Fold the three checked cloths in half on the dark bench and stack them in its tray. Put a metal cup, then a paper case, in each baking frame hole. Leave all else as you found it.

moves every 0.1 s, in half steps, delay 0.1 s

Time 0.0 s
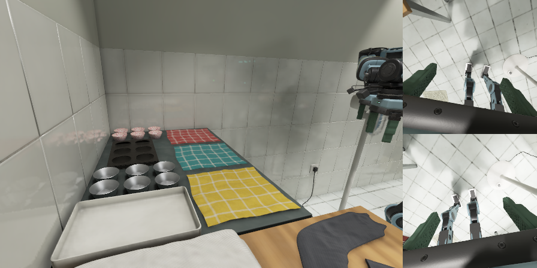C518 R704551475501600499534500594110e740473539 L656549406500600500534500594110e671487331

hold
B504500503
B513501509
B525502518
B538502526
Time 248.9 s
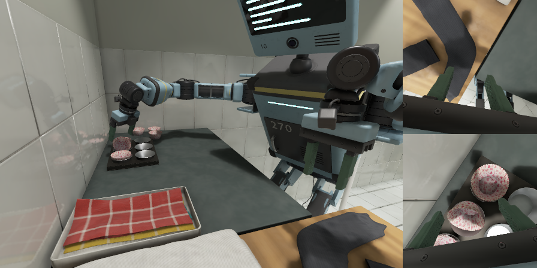C518 R415570451465592517543500590095e482521501 L567551336500600500449500586055e632515300

hold
hold
hold
hold
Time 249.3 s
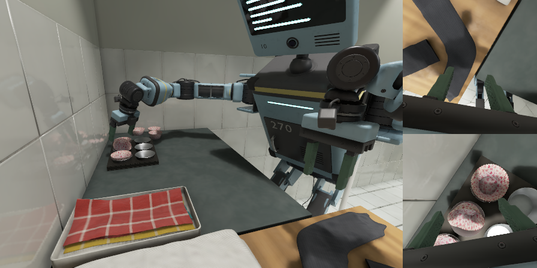C518 R415570451465592517543500590095e482521501 L567551336500600500449500586055e632515300

hold
R501500498499502502500
R503500497501504502500
R504502495505506506500
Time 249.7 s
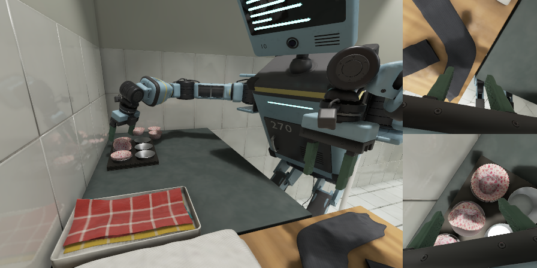C518 R415570451464592518545500589095e482521501 L567551336500600500449500586055e632515300

R507502492506510508500
R510504488507514510500
R510504486509516513500
R511504484508518515500
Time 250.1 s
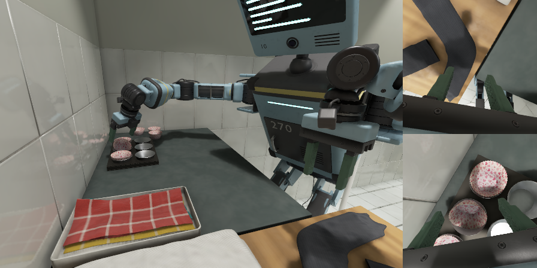C518 R416571449460588525552499586095e482521499 L567551336500600500449500586055e632515300

R510506486510518515500
R510510488510518515500
R508512488509516513497
R505516489506512508500
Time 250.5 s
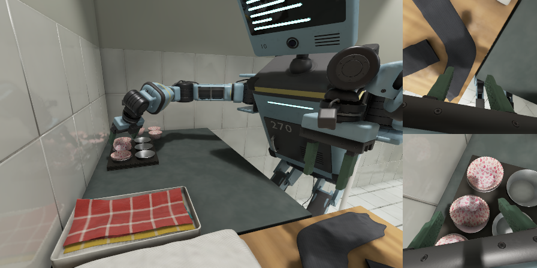C518 R418573445454580538564500577092e481523492 L567551336500600500449500586055e632515300

R502520494503506505500
R498522501
R493520504
R492518506
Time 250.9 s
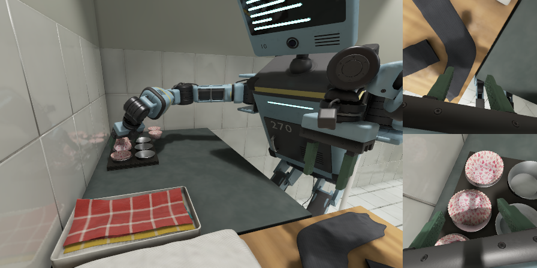C518 R418577445454579540566500575092e481526490 L567551336500600500449500586055e632515300

R494514505
R494508505
R497504503
hold
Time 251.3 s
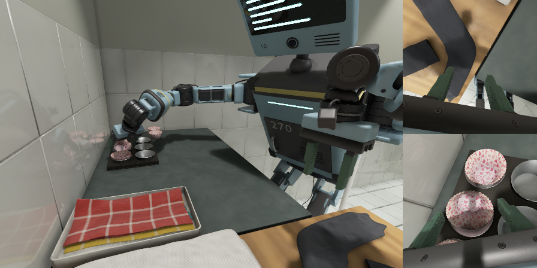C518 R417580446454579540566500575092e481527490 L567551336500600500449500586055e632515300

hold
hold
R500500500500500500497
R500500500500500500496
hold
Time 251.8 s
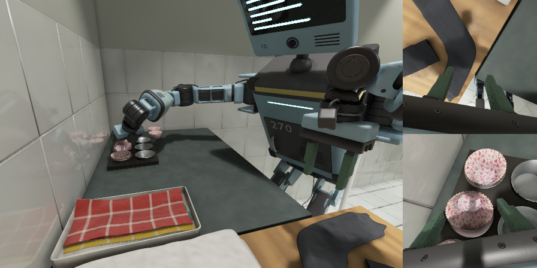C518 R417580446454579540566500575088e481527490 L567551336500600500449500586055e632515300

R500500500500500500497
hold
R500500500500500500497
hold
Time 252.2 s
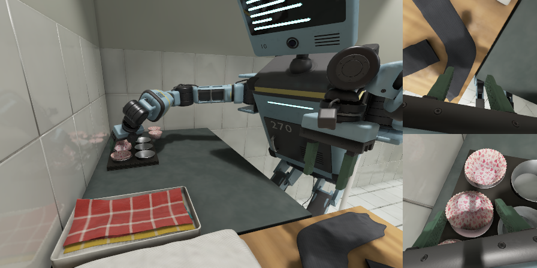C518 R417580446454579540566500575085e481527490 L567551336500600500449500586055e632515300

R500500500500500500497
hold
R500500500500500500497
hold
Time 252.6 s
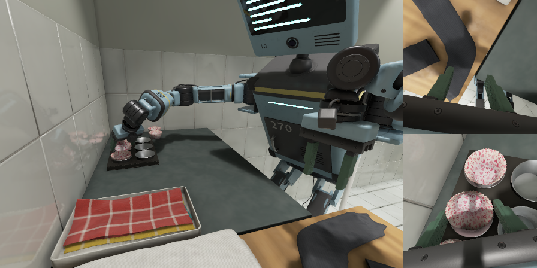C518 R417580446454579540566500575076e481527490 L567551336500600500449500586055e632515300

R500500500500500500497
hold
R500500500500500500497
hold
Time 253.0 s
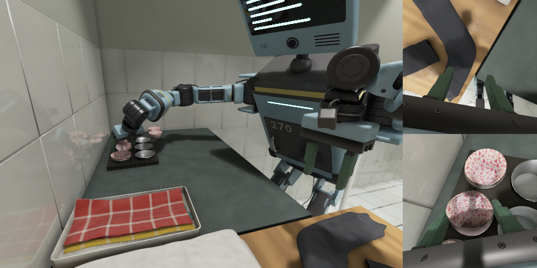C518 R417580446454579540566500575073e481527490 L567551336500600500449500586055e632515300

hold
hold
hold
R499500502497500497500
R499498502494500492500
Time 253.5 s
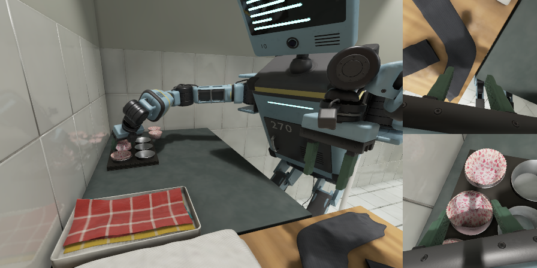C518 R417579446454579540566500575072e481527490 L567551336500600500449500586055e632515300

R498496501491500489500
R498496499489500486500e499490502
R501498498487500486500
R501498498487500486497
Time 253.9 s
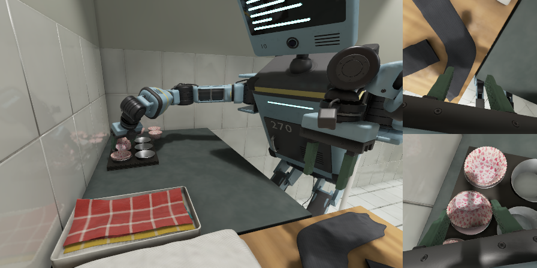C518 R417579446461585534566500575070e481525491 L567551336500600500449500586055e632515300

R502500501489500486496
R500500500492500491500
R500500500497500497497
R500500500
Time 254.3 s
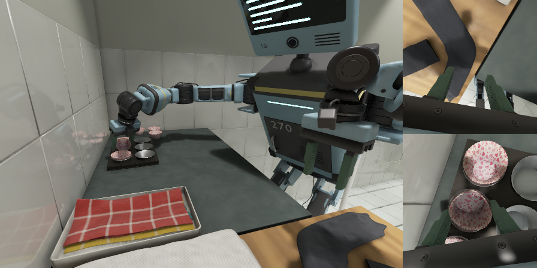C518 R417578446468590528566500575063e481525492 L567551336500600500449500586055e632515300

R500500500500500500497
hold
hold
R500500500497500497497
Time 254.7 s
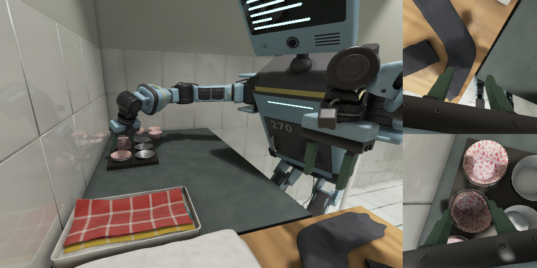C518 R417578446468590528566500575060e481525492 L567551336500600500449500586055e632515300

R500500500494500492500
R500502500491500489500
R501502498487500486500
R500504500484500483500
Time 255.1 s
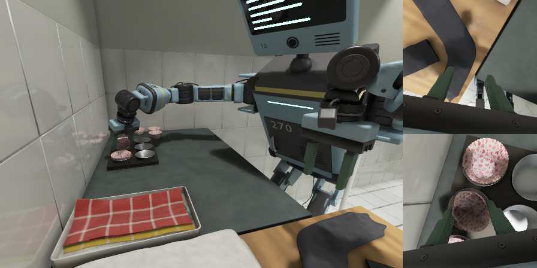C518 R417579446474594523566500575057e481525492 L567551336500600500449500586055e632515300

R500504500483500480500
R500504500483500480503
R501506498483500480500
R501506498485500481500
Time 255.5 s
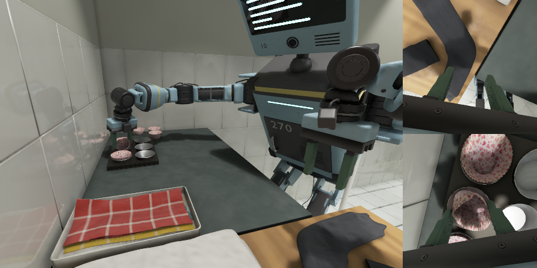C518 R417579446487599511566500575060e481526491 L567551336500600500449500586055e632515300

R500506500486500483497
R500504500489500488500
R500504500492500491500
hold
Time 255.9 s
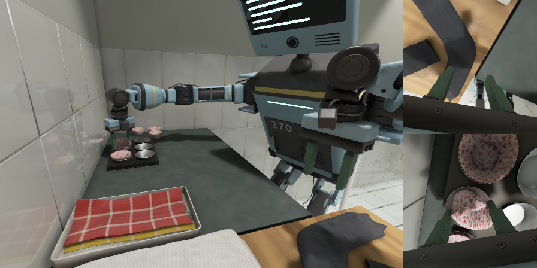C518 R417580446499600501566500575058e481527489 L567551336500600500449500586055e632515300

hold
hold
hold
hold
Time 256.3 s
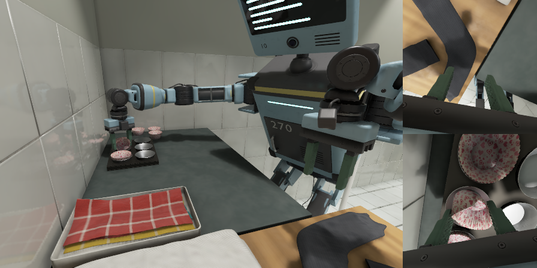C518 R417581446500600500566500575058e481527489 L567551336500600500449500586055e632515300

R500500500
R500498500
R500494500
R500490500500500500503
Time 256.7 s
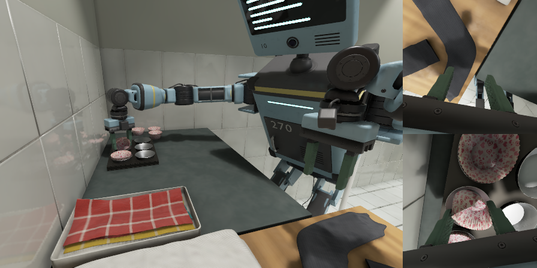C518 R417580446500600500566500575057e481527489 L567551336500600500449500586055e632515300

R501488498
R503486497
R503488497500500500497
R502490499
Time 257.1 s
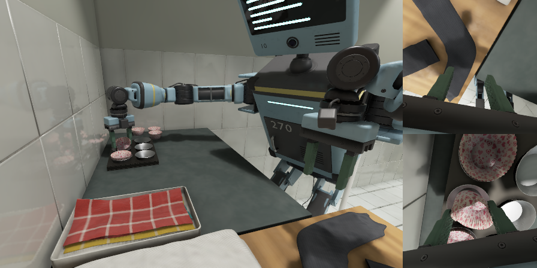C518 R418578445500600500566500575060e481526489 L567551336500600500449500586055e632515300

R502494499
R502496499
hold
hold
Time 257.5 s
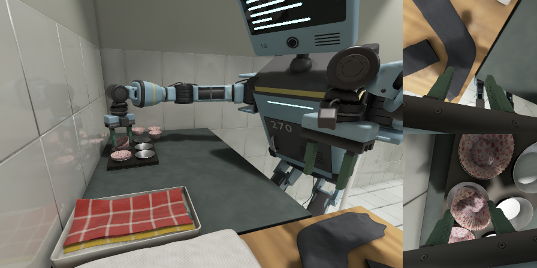C518 R418576445500600500566500575057e481525489 L567551336500600500449500586055e632515300

R500500500500500500503
hold
hold
R500500500500500500497
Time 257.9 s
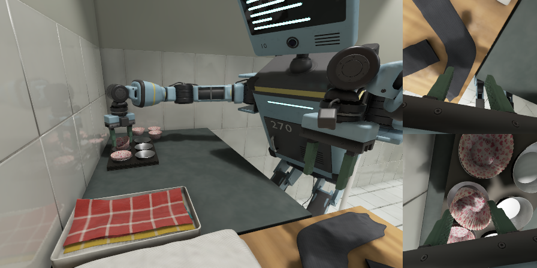C518 R418576445500600500566500575060e481525489 L567551336500600500449500586055e632515300

hold
hold
hold
hold
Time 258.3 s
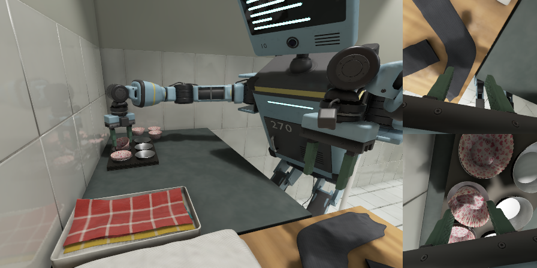C518 R418576445500600500566500575057e481525489 L567551336500600500449500586055e632515300

hold
R500500500500500500503
hold
hold
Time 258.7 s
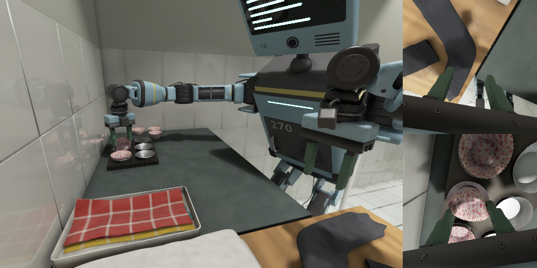C518 R418576445500600500566500575060e481525489 L567551336500600500449500586055e632515300

hold
hold
hold
hold
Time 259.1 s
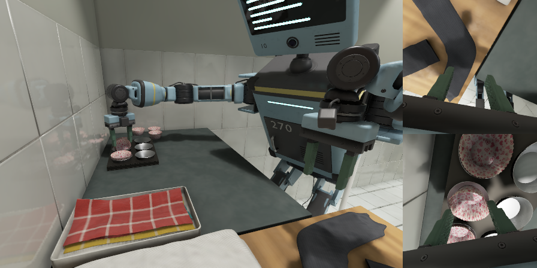C518 R418576445500600500566500575060e481525489 L567551336500600500449500586055e632515300

hold
hold
hold
hold
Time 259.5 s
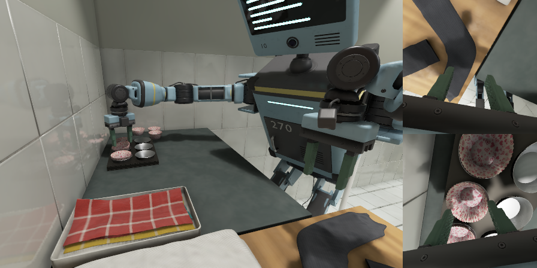C518 R418576445500600500566500575060e481525489 L567551336500600500449500586055e632515300

hold
hold
hold
hold
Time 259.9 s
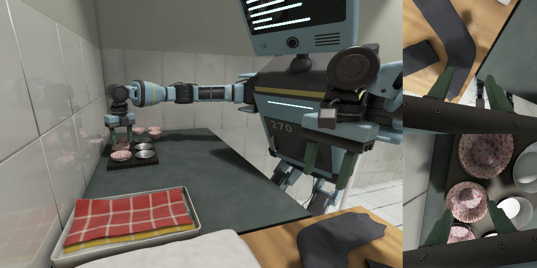C518 R418576445500600500566500575060e481525489 L567551336500600500449500586055e632515300

hold
hold
hold
R500492500
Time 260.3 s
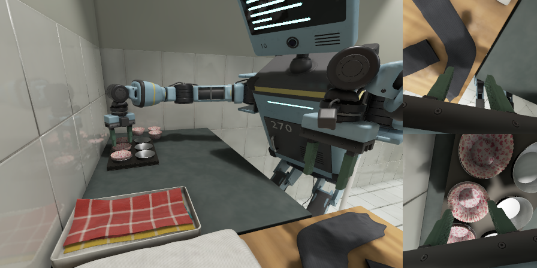C518 R418576445500600500566500575060e481525489 L567551336500600500449500586055e632515300

R499484504
R499476516
R498474535500500500505
R493478558503498503500e504484545
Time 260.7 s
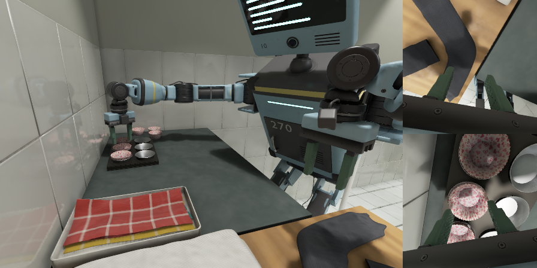C518 R418573447500600500566500575061e481524492 L567551336500600500449500586055e632515300

R491484579507498506508
R491490593508498509500
R489494601509498511507
R488498605511496514500
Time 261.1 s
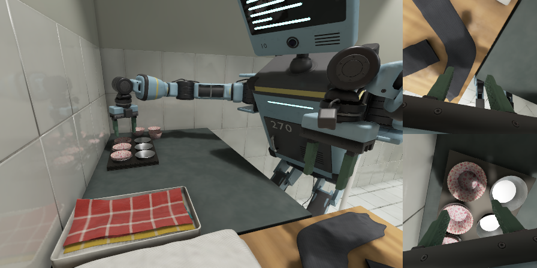C518 R416569465494600505565500576079e483522507 L567551336500600500449500586055e632515300

R488498605511496514505
R488500605511498512500
R488504605511498512500
R488506605511496512500
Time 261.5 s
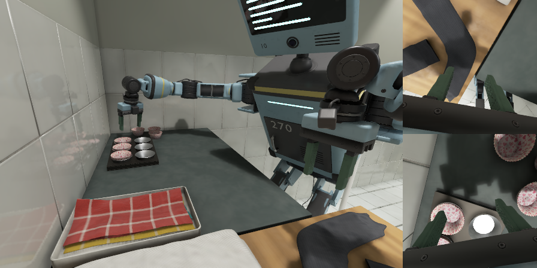C518 R414569488484598513563500578085e489522522 L567551336500600500449500586055e632515300

R489508603509496511500e531496557
R489510595506498508500e526496545
R492512585e523496536
R492514569e518498524
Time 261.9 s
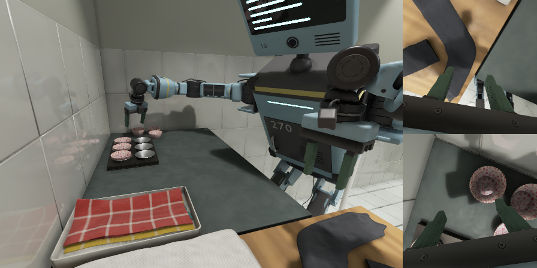C518 R412571509477596518561500579085e494522532 L567551336500600500449500586055e632515300

R495516553e512502516
R497516532e506504508
R497512518
R498506508
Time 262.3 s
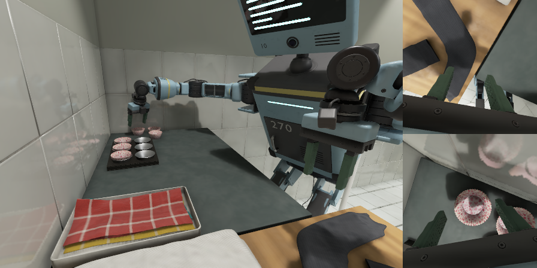C518 R411574519477596518561500579085e496522534 L567551336500600500449500586055e632515300

R499502502
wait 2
R500502500
R500506500
R500512500
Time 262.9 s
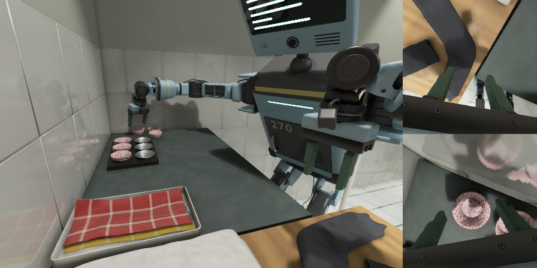C518 R410575520477596518561500579085e496523534 L567551336500600500449500586055e632515300

R500516500
R501522498
R501526498
R500528500
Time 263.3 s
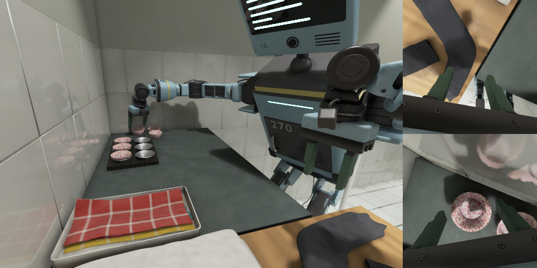C518 R410578520477596518562500579085e496523534 L567551336500600500449500586055e632515300

R500526500
R500524500
R500518500
R500514500
